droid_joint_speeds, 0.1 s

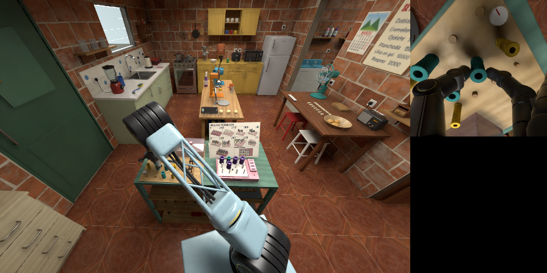R joints -39 52 -16 88 21 38 -15, 746 364 929, 8 4 -100, 88 47 9, 24, tips 0 -26 176, 30 120 161, 0 22 178, -30 121 160. Torso joints 605. Base. Head -15 41. Camera 22 181 1765, 73 -20 -65, -27 -96 0

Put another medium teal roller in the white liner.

[-0.01, -0.13, -0.03, 0.04, -0.04, 0.09, 0.02, 0.94, 0.000, 0.015, 0.007, 0.000, -0.024, 0.022, 0.000, 0.000, 0.000, 0.000, 0.000, 0.000, 0.000, 0.000, 0.000, 0.00, 0.00, 0.00]
